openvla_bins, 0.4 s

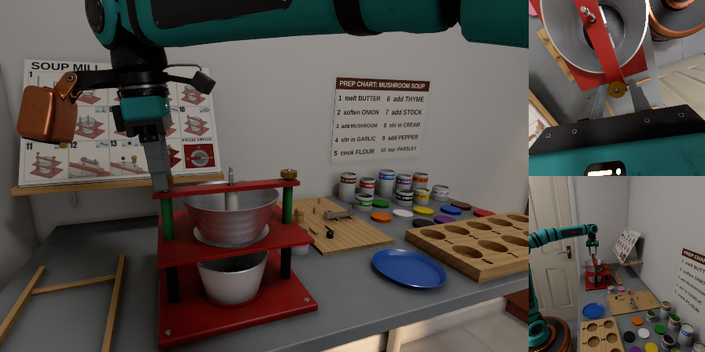R -157 3 436, 8 95 29, 21 27 -94, 41. Base. Camera 353, 1 -97 -26

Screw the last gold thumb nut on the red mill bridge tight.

126 130 123 125 126 137 95 128 128 128
